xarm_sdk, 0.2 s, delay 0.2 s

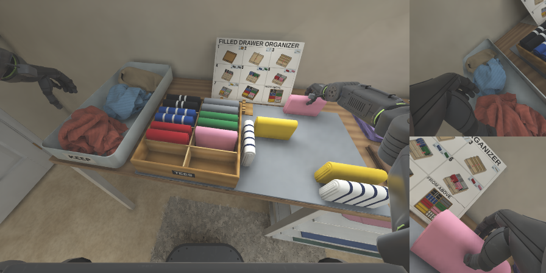R 729 -484 99, 30 -5 -95, 94 -15 31, 34, tips 13 15 104, 18 61 105, 3 61 105, -11 61 103, -23 59 92. L 519 421 261, 0 0 -100, -100 0 0, 63, tips 13 -1 104, 17 -77 105, 3 -77 105, -11 -77 102, -22 -76 91. Base. Head 0 50. Camera 130 0 546, 64 0 -77, 0 -100 0
right.set_servo_cartesian([728.7, -483.6, 99.0, 162.1, 0.1, 80.8])
right.set_gripper_position(354)
right.move_thumb(12.8, 15.0, 104.2)
right.move_index(17.6, 60.9, 105.1)
right.move_middle(3.4, 61.3, 105.2)
right.move_ring(-10.9, 61.0, 102.7)
right.move_little(-23.0, 58.9, 91.5)
left.set_servo_cartesian([519.0, 421.2, 261.0, -179.9, 0.2, -90.0])
left.set_gripper_position(669)
left.move_thumb(13.0, -1.1, 104.4)
left.move_index(17.3, -77.3, 105.2)
left.move_middle(3.2, -77.0, 105.4)
left.move_ring(-10.8, -77.4, 102.2)
left.move_little(-22.1, -76.1, 91.2)
base.move(0.0, 0.0, 0.0)
head.move(0.0, 50.4)

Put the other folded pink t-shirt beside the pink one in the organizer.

right.set_servo_cartesian([729.3, -483.8, 103.3, 162.1, 0.0, 80.7])
right.set_gripper_position(194)
right.move_thumb(13.7, 28.5, 102.5)
right.move_index(17.5, 53.0, 104.2)
right.move_middle(3.4, 55.4, 104.3)
right.move_ring(-9.9, 57.0, 101.7)
right.move_little(-23.0, 57.1, 91.5)
left.set_servo_cartesian([519.0, 421.1, 261.1, -180.0, 0.1, -90.0])
left.move_thumb(13.0, -1.2, 104.4)
left.move_middle(3.2, -76.8, 105.4)
left.move_ring(-10.7, -77.5, 102.2)
left.move_little(-22.8, -79.0, 90.0)
